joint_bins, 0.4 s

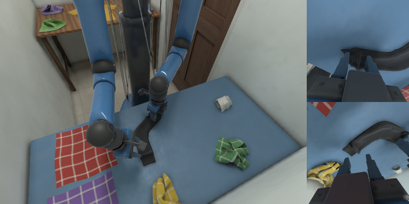R joints 10 14 89 26 -105 113, 516 -197 850, 1 42 -91, -90 40 18, 43. L joints -44 4 93 0 -97 73, 357 -49 785, 0 0 -100, 48 -88 0, 44. Torso joints 699. Base. Camera 736 -228 1444, -56 23 -79, 36 93 2

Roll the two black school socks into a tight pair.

128 128 128 128 128 128 117 128 129 119 128 136 128 119 128 128 128 128
